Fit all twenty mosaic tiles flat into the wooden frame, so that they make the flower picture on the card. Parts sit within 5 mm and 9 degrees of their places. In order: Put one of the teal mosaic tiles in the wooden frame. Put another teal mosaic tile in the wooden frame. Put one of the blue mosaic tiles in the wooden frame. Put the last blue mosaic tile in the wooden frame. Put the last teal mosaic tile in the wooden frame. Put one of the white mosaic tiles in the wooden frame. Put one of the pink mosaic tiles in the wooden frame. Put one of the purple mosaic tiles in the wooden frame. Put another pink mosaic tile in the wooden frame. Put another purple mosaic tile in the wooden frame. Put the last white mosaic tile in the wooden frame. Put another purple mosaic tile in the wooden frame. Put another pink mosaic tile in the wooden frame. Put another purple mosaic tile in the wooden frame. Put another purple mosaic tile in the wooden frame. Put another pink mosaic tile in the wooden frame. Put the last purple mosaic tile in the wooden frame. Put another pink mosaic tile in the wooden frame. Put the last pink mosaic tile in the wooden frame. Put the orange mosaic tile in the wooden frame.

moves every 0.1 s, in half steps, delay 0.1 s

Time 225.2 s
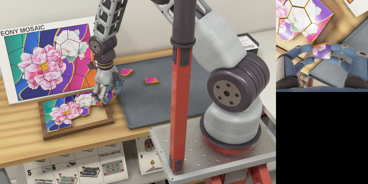C539 R465714505500600500559500581044t518470631i518529630m482528630r482471630e500568476

R434502443501544502500
R437504440499542503500
R441506438498542501500
R443506438500542500500
R450506441500538500500
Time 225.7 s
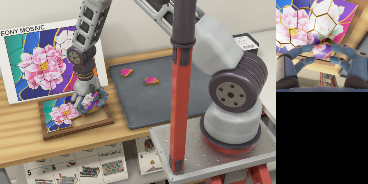C539 R448715491500600500585500552044t518470631i518529630m482528630r482471630e491571466

R462504451501532502500
R474506465498522501500
R484502479498512501500
R492502492
R498500496500502500500
